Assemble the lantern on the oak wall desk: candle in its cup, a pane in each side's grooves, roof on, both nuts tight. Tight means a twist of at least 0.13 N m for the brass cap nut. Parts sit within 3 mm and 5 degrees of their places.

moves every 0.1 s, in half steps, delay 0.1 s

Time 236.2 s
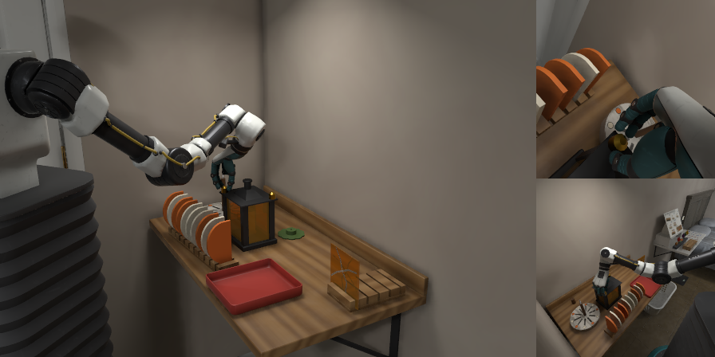C518 R465624622500600500421500562024t515527624i524566625m506566625r490540566l479539560e438587549

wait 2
R496500498t500505500i500495500m500496500
R497502500
R497502500500508500500t500505500i500494500m500496500
R497498500500524500500t500502500i500499500m501500500
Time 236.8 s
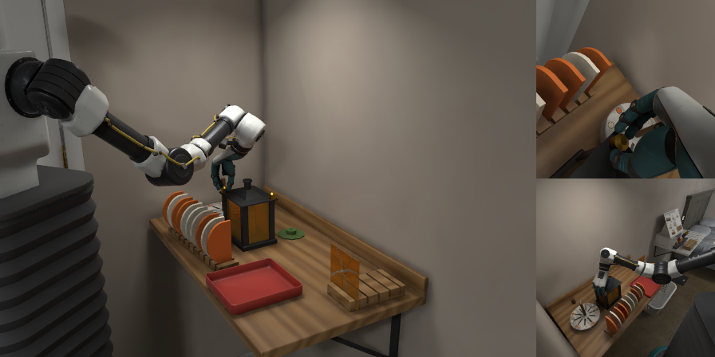C518 R465625622500600500421500562018t515530625i524563626m506563625r490540566l479539560e438587549

R496498498499558499500t500507498i499498499m500499499r500500499l500500499
R496496498499592499500t501511496i499496498m500497498r500500497l500500497
R496496498501610499500i499495498l501500497
R496496498501614499500t503510497i499494498m500496499r500500497
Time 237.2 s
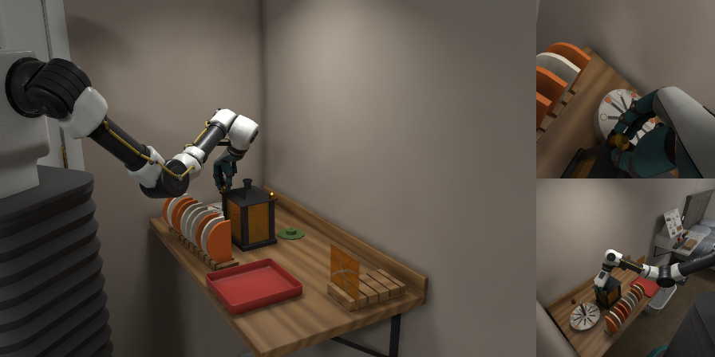C518 R466625622500600499460501592015t513532624i524562625m506562624r490540564l479539558e431598538

R496494501501616499500t504510498r500500497l501501497
R496494501501616499500
R496496501500616497500t505510497r500500497l500500498
R497496500499614499500t505510497r500501497l500500498
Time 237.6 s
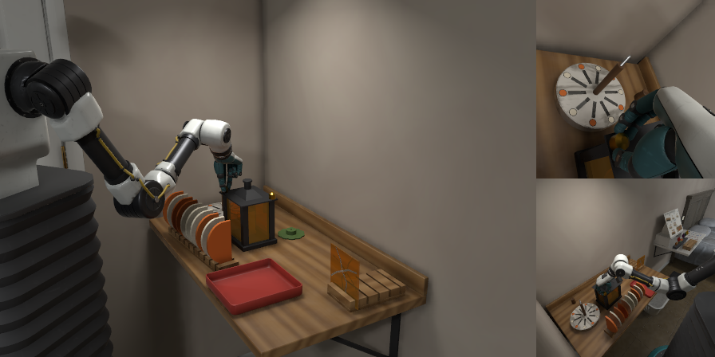C518 R465625622499600500531500595015t513532624i524561625m507562625r490540561l479540555e418605537

R499496501499614499500
R500496500499614499500
R500496500499614499500m499495498r499501498l500501498
R497496500497614500500
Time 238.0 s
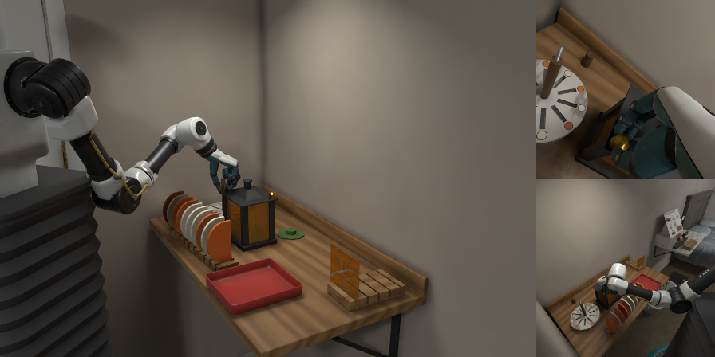C518 R465625622499600500590501543015t514532624i524561625m507562625r491541558l479540553e404603547

R497496500496614498500
R497496500497614500500t505511497m500497498r500502499l500501499
R499496499499606499500
R499496499499602499500
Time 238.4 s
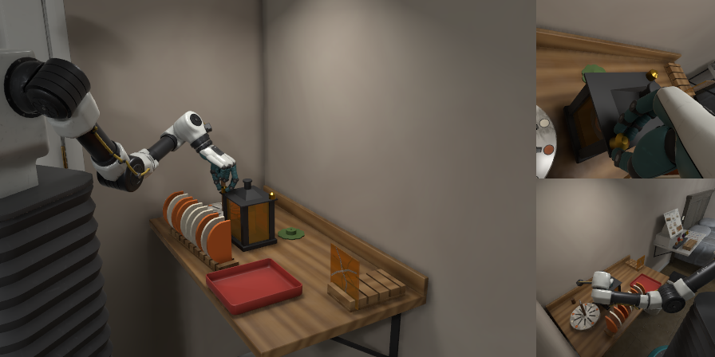C518 R465625622499600501593501463015t514532624i524561625m506562625r490542556l478541551e405591561

R497496497497572500500t502510498i499496499
R496494496499534501500t500506498i499498499m500497499
Rm500496499
R496494496t501507498i499497499
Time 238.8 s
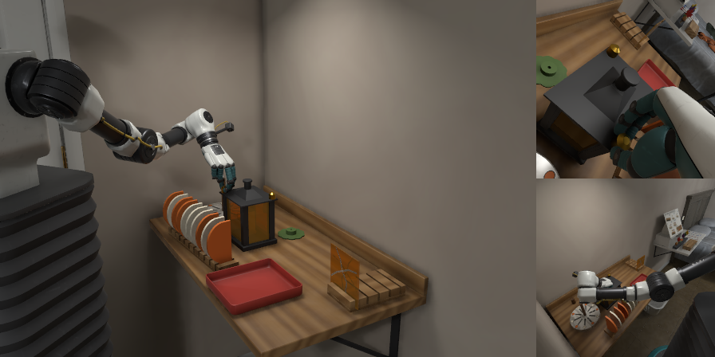C518 R465626623499600500563500422015t516532624i524560625m506563624r490543556l478542551e411577572

R497494497500500500500t500509498
Rt500511497i499496499m500496499
Rt499511497
R497496497501496499500t499508498m500497499
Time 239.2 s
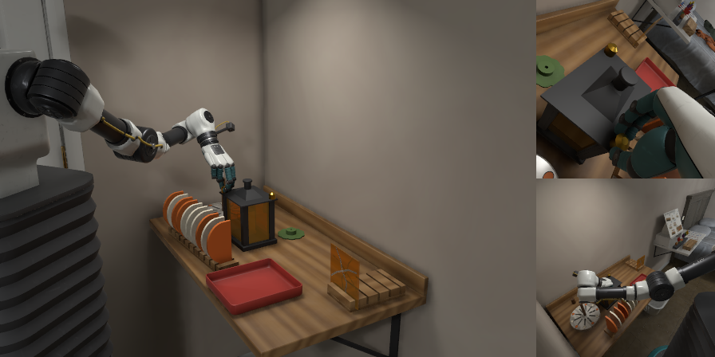C518 R465625622499600500562500422015t517531624i524561625m506562625r490543556l478542551e411577572

R497492497501486499500t500502500i500499500m500499500
R496490498500470500500t500499500i500502500m500501500
R496490498500442500500t500497500i500503500m500503500
R496494498500418500500
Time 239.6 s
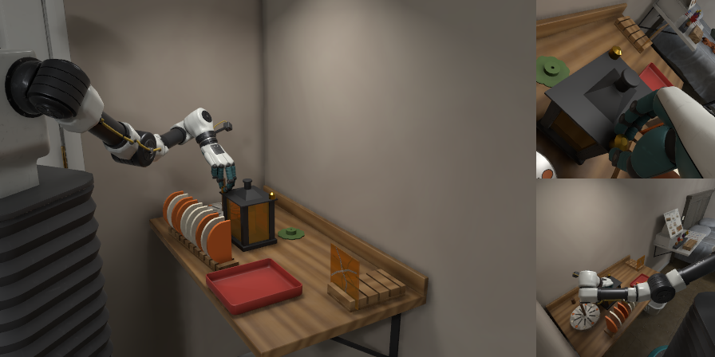C518 R465625622499600500570500428017t517530625i524562625m506562625r490543556l478542551e410581570

R497498497500404500500t500499500
R497496500501404499500i500501500r500499502l500499501
R497496500501404499500t499500500i500501500m500501500
R499496499501412499500i500502500r500498506l501498505
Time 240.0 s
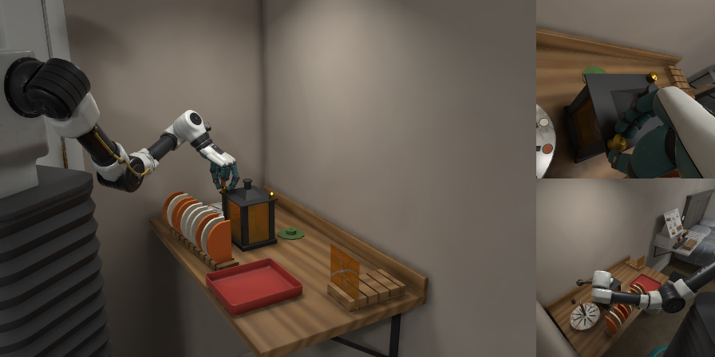C518 R465624622499600500600501492021t517528625i523564625m506565625r490542557l478541551e402597555

R499496499501444499500r500499504l501499504
hold
Rr500500502l500500502
Rt499499500
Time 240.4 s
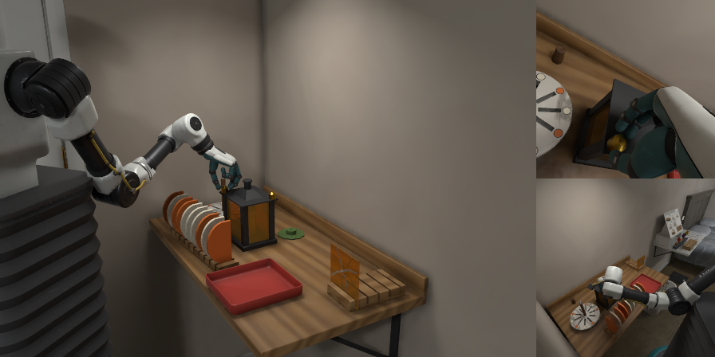C518 R465624622500600500597500525023t516528624i523566625m506565625r490541561l479540555e402601551

Rr500500502l500500502
Rr500500502l500500502
Rr500500502
R497496497r500500502l500500502
Rl501500501
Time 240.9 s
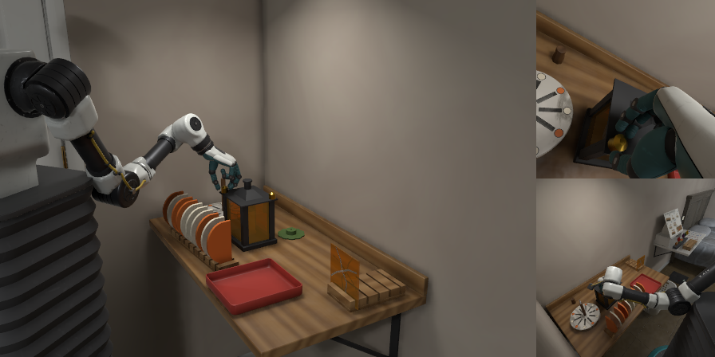C518 R465624622500600500597500525024t515527624i523566625m506565625r490541565l478540558e402601551

R497498497r500499501
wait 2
Rt500502500
R497498500t500505500i500491501m500496501
R497502500t500505500
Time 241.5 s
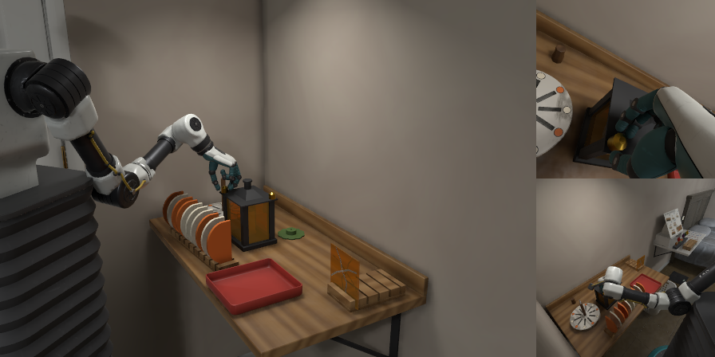C518 R465625622500600500597500525023t515528624i523566625m506565625r490540566l479540559e402601550

R497502500499502499500t500505500i500494500m500495500
R497500500499506499500t500502499i500496498m500499499
R496498498500516500500t501514496i498491497m500495498r500500499l500500499
R497496497500526500500t503524491i497486495m500490495r500500497l500500497
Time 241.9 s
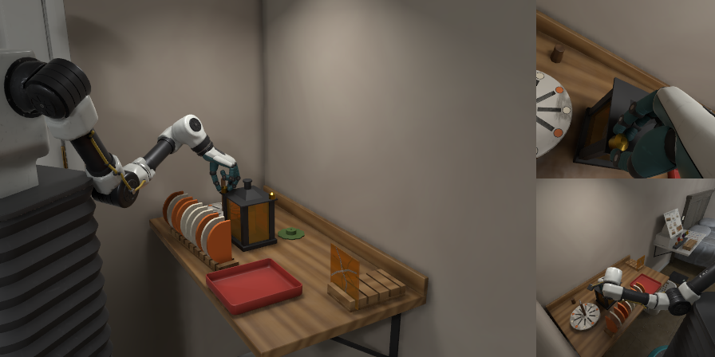C518 R465625622500600500597500523016t515530625i524561626m506562626r490540566l479540559e402601551

R499496499500532500500
R499496499500534500500t504523492i497485495m499490496r500500497
R499496499500534500500r500500497l501501498
R497496497500534500500t507524491m499489496l501501498
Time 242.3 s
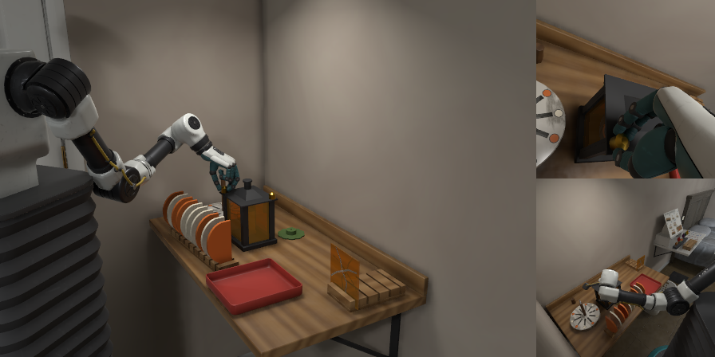C518 R465625622500600500600500499013t512532624i524560626m506561625r490540562l479540556e402597555

R497496497500534500500t508527489i497484494m500488495r500500497l500501498
R497496497500530500500t509530487i497483493m500487494r500500497l500500498
R497496497499520499500i496483493l500500498
Rt510529488i495484493r500501498l500501498
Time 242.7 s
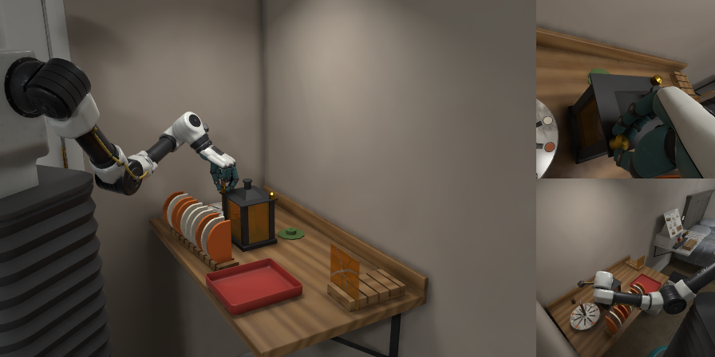C518 R465625622500600500597500477012t511533624i526558626m506561625r490540559l479541553e403594559

Rt510527489i495485494m499488494l500501498
Rt510526490i496485494
Rt510525490i497486494m499489495r499501499
R497496497501504501500t510524491m500490496
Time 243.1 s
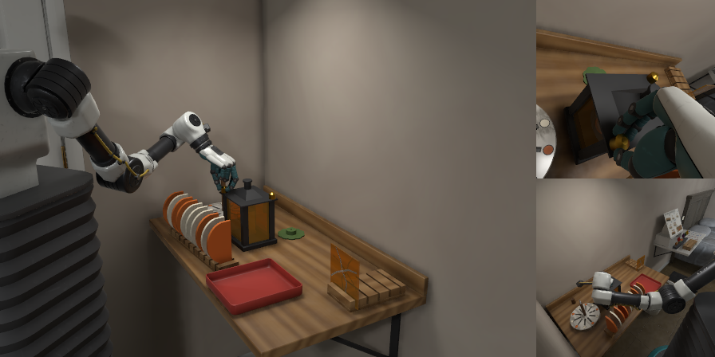C518 R465625622500600500597500475012t512532624i525559626m506560625r490541557l478542551e403594559

R497496497501514501500t510524491i496486495r500501499
R499496499500518500500t510524491r500502499
R499496499499518499500
R497496497500516500500
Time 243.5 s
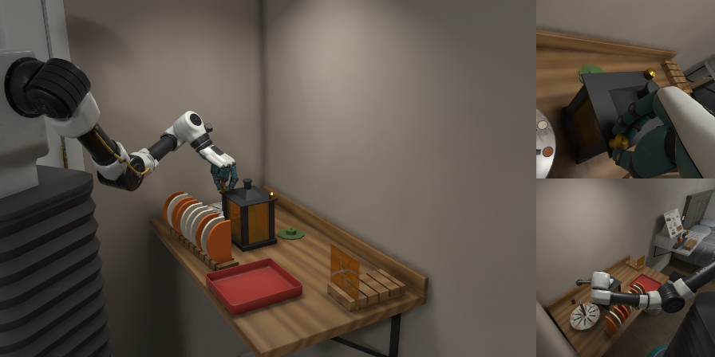C518 R465625622500600500595500468013t513532624i525559626m506561625r490542556l478542551e404592560

R497496497500516500500t510523491
R497496497500514500500m499490496
Rt509522492i497486494m499491496
hold
